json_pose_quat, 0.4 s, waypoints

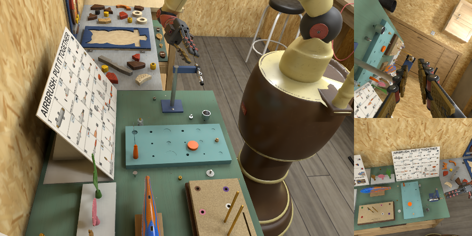R 457 -30 184, -24 97 -8, -50 -5 86, 22. Base. Camera 634 855 713, -13 -72 -68, -99 9 10
{"arm": {"position": [0.457, -0.030, 0.184], "rotation": [0.094, -0.275, 0.681, 0.672], "gripper": 0.022}, "base": [0.000, 0.000, 0.000]}

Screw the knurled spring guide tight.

{"arm": {"position": [0.441, -0.014, 0.171], "rotation": [0.242, -0.284, 0.650, 0.662]}}
